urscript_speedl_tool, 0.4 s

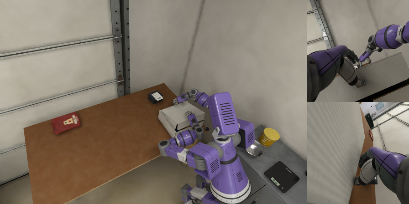R 345 1287 1303, -22 91 36, -91 -5 -42, 43, tips 15 18 124, 21 76 126, 4 76 125, -12 76 122. L 421 1191 1039, 0 70 71, 36 66 -66, 65, tips 15 -6 124, 21 -86 126, 4 -86 125, -13 -87 121. Base. Camera 1390, 5 70 71, 100 -8 0

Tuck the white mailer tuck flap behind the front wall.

speedl(in_tool([0.000, 0.000, 0.000, 0.00, 0.00, 0.00]), a=5) # right
rq_move(140) # right
set_thumb([0.000, 0.000, 0.000]) # right
set_index([0.001, -0.002, -0.003]) # right
set_middle([0.000, 0.000, 0.000]) # right
set_ring([0.000, 0.000, 0.000]) # right
speedl(in_tool([-0.001, 0.003, 0.005, -0.01, -0.01, -0.02]), a=5) # left
rq_move(125) # left
set_thumb([0.000, -0.003, 0.002]) # left
set_index([0.000, 0.000, 0.000]) # left
set_middle([0.000, 0.000, 0.000]) # left
set_ring([0.000, 0.000, 0.000]) # left
set_base([0.000, 0.000, 0.000])
